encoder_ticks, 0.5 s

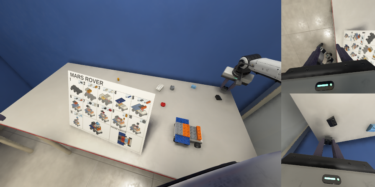R joints 76 65 -96 46 -96 55 42, 512 -708 52, 21 -30 -93, 82 57 0, 31. L joints 114 71 -88 117 -72 108 -72, 360 329 308, 0 0 -100, 87 -50 0, 70. Torso joints 395. Base. Head -15 47. Camera 147 -21 564, 66 -18 -73, -26 -97 0
2908,2787,960,2573,954,2676,2525,31,3343,2861,1043,3375,1234,3276,1233,70,395,0,0,2048,1877,2583

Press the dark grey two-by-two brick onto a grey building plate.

2949,2969,970,2930,891,2688,2471,21,3343,2861,1043,3375,1234,3276,1233,70,395,0,0,2048,1879,2583
